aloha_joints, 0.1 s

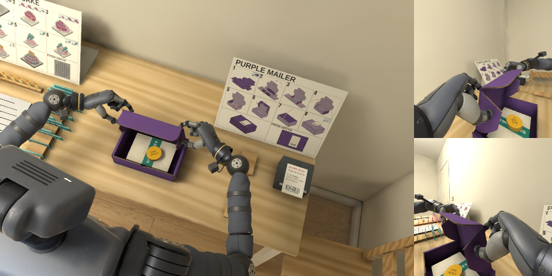R joints 14 36 -19 96 113 -47 -37, 515 -117 186, 0 83 -56, 73 39 57, 21, tips 15 22 124, 15 71 125, 7 44 66, -10 41 59, -21 40 53. L joints 17 36 -24 99 103 -46 -30, 510 93 186, -3 -76 -65, -71 48 -52, 28, tips 15 -17 124, 15 -77 125, 7 -43 71, -10 -40 63, -21 -39 57. Torso joints 785. Base. Camera -7 -277 1265, 44 7 -89, 31 -95 9
[0.301, 0.636, -0.411, 1.733, 1.805, -0.803, -0.516, 0.29, 0.015, -0.017, 0.124, 0.015, -0.077, 0.125, 0.007, -0.043, 0.071, -0.010, -0.040, 0.063, -0.021, -0.039, 0.057, 0.240, 0.630, -0.336, 1.673, 1.979, -0.812, -0.651, 0.21, 0.015, 0.022, 0.124, 0.015, 0.071, 0.125, 0.007, 0.044, 0.066, -0.010, 0.041, 0.059, -0.021, 0.040, 0.053, 0.785, 0.000, 0.000, 0.000]

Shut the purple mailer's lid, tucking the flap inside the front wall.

[0.186, 0.589, -0.340, 1.752, 1.857, -0.792, -0.779, 0.34, 0.015, -0.014, 0.125, 0.015, -0.080, 0.126, 0.007, -0.043, 0.074, -0.010, -0.040, 0.065, -0.021, -0.039, 0.059, 0.144, 0.550, -0.247, 1.653, 2.045, -0.876, -0.934, 0.20, 0.015, 0.023, 0.124, 0.015, 0.069, 0.125, 0.007, 0.043, 0.069, -0.010, 0.041, 0.062, -0.021, 0.040, 0.055, 0.785, 0.000, 0.000, 0.000]
